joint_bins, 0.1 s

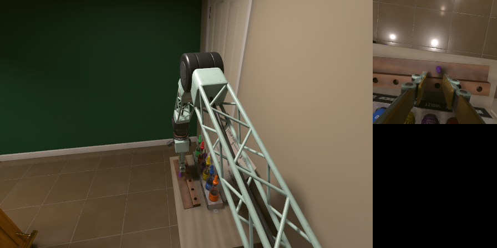R joints -6 62 83 -1 36 96, 918 85 113, -2 -1 -100, 100 0 -2, 40. Torso joints 314. Base. Camera 69 196 967, 84 -14 -52, -16 -99 0

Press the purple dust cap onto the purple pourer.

127 130 126 128 128 129 58 128 128 128 128
